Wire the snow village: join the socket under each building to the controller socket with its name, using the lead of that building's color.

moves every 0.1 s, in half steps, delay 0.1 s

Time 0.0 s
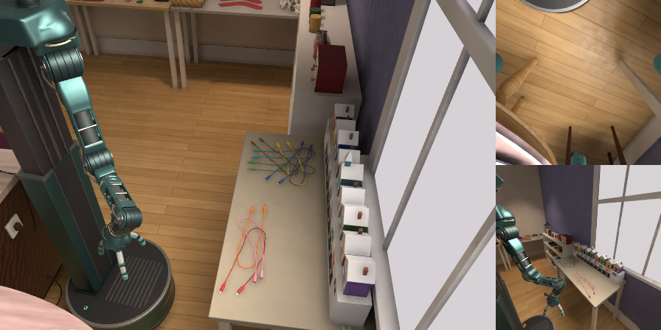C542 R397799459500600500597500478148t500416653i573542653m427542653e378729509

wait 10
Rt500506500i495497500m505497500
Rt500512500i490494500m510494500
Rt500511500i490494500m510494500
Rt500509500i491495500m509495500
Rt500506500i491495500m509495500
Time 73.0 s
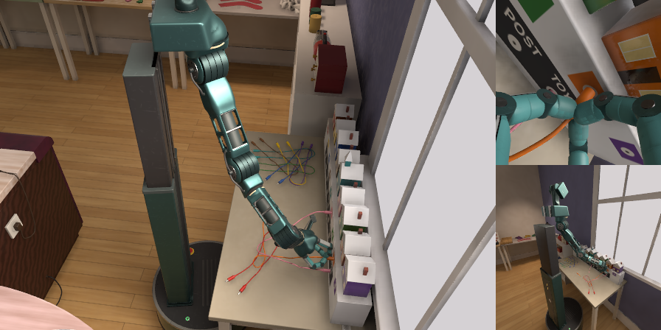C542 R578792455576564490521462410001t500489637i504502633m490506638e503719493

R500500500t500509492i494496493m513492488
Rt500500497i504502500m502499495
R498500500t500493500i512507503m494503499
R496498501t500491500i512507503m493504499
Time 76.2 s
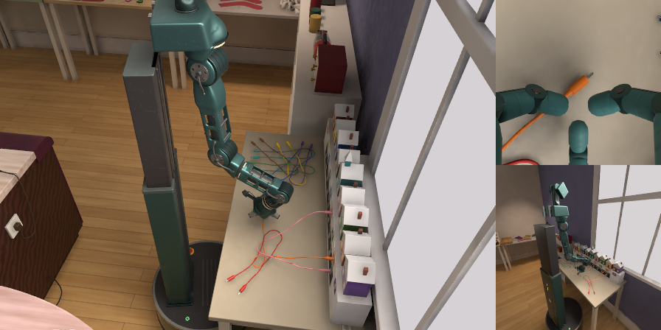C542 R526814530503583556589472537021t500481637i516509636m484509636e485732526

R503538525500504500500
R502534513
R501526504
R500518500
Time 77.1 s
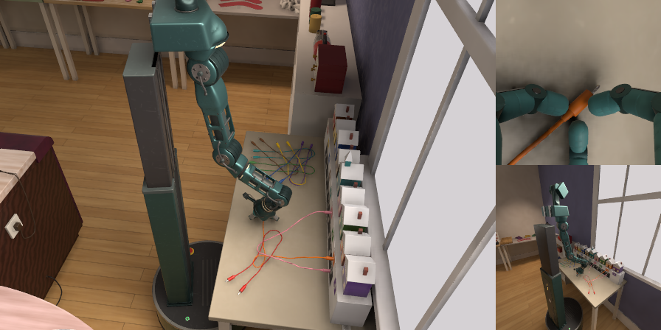C542 R527822534504583556589472535021t500481637i516509636m484509636e489731526

R498506498t500505500i496498500m504497500
R498506500t500504500i496498500m504498500
Rt500504500i496498500m504498500
Rt500504500i496498500m504498500
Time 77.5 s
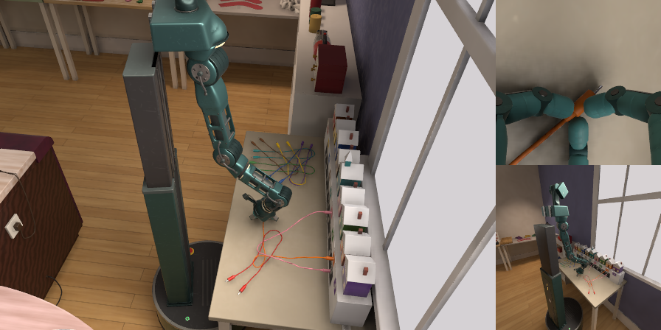C542 R527822533504583556589472536011t500487637i512507636m488507636e489731525

Rt500501499i498499499m502499499
R498502502t500503497i497498498m504497496
R497496504
R498488502t500503498i496498499m505497497
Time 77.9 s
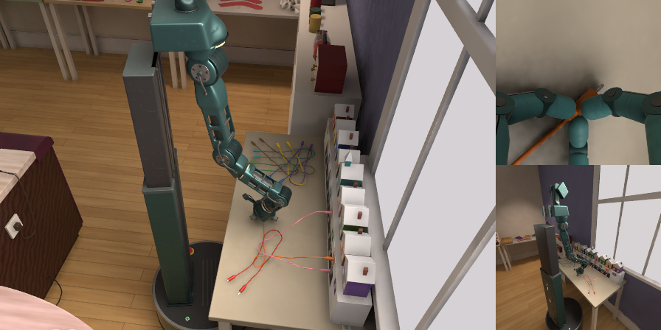C542 R526822533504583555589472536007t500488637i510506636m489506637e489731525

R500474502m505497496
R500468500t500504497i497499499m506496496
R500476500t500505497i496498497
hold
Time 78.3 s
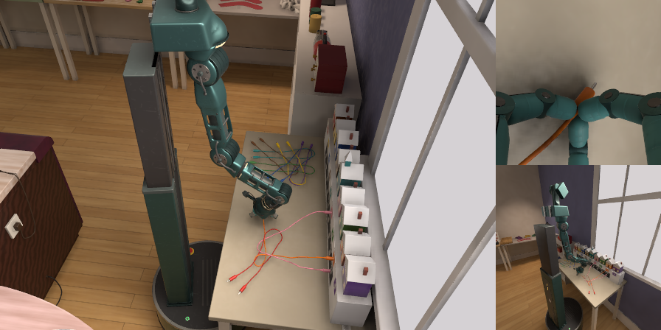C542 R526817533503583555589472536005t500489636i508504635m490506636e486732527

hold
hold
hold
R504468501499514494500t500505497i497498499m507496495
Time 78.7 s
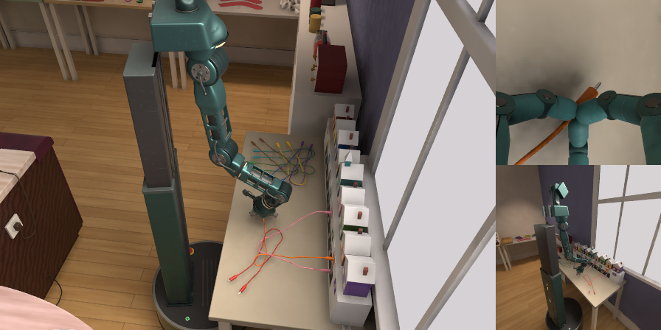C542 R526817533503583556589472536002t500489636i506503633m490506636e486732527

R510434502498528487500t500506496i495497497m509495494
R523410507500548482500t500507495m510494493
R538406512502562478500t500508494i493496495m511494491
R554418515507572477500t500510493i492496494m512493490
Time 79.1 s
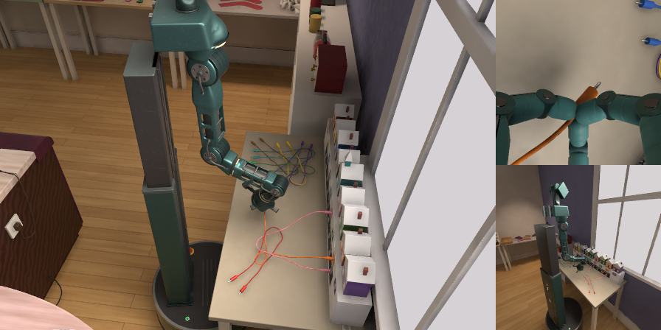C542 R529806534519583553592466520002t500490636i505503633m490505636e476733530

R564438515512576480500i492495494m513492490
R576462515516576483500
R583482515519576485500
R589504514520576490500m513492489
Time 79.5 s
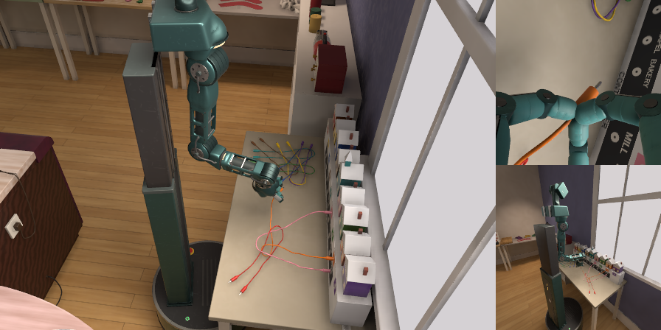C542 R543793536554575538584454471001t500490636i505503633m491505637e466732534

R594524511522576494500
R600542508520574500500
R599556504517568505500
R589560502511556508500
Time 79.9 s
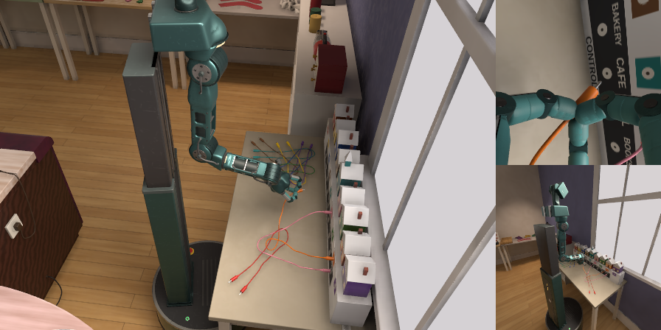C542 R562796538571569514554458427001t500490636i505503633m491505637e469732532

R574560498506544509500
R558552497504530509500
R542540496503520507500
R523522496501510504500
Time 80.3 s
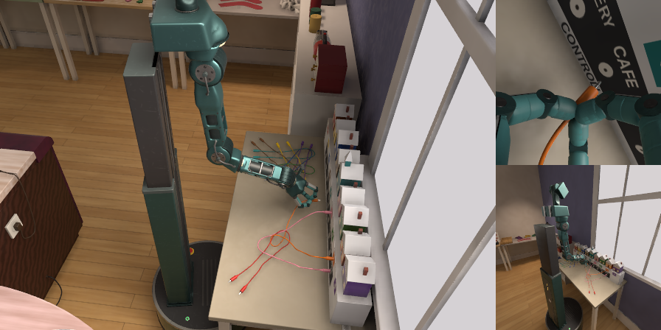C542 R578808537568573494530466411001t500490636i505503633m491505637e484732530

R509508498500504502500
Rt500508495i495497497m510494492
hold
hold
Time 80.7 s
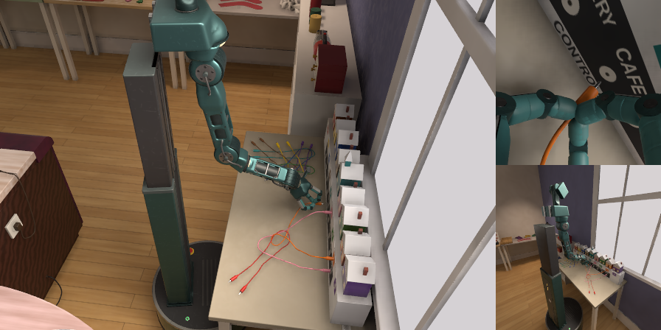C542 R581811537566574491526466410001t500490637i505503633m491505637e489732529

R508500502500502500500
R518500502500504500500
R518500500
R513502498
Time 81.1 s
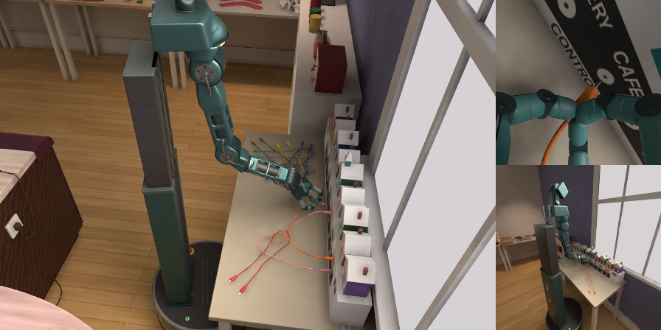C542 R582811537566574491525466409001t500490637i505503634m491505637e490731530

R509504496
R507504495
R507502497
R508498500
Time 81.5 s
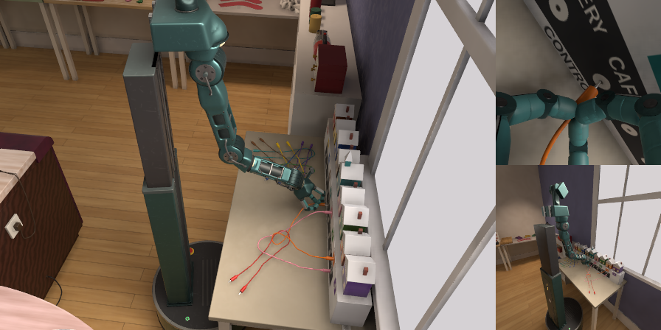C542 R585812536566574490525466409001t500490637i505503634m491505637e493731529

R508498500
R508496500
R508498500t500509494i493496495m511493491
Rt500510493i492495494m513493490
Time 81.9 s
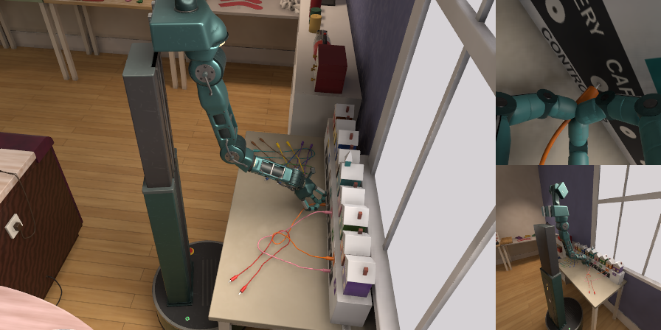C542 R585812536566575490525466409001t500490637i505503634m491505637e494731529

R506498499t500511492i491495493m514492489
hold
hold
hold
